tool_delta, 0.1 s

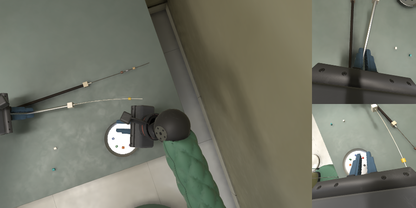R -98 831 1, -67 74 1, 3 1 100, 14. L -382 853 41, 48 87 8, 17 0 -98, 7. Camera 1677, 1 100 8, 100 -1 0

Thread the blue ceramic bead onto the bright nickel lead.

R496476528499468500500 L500500500500500500493
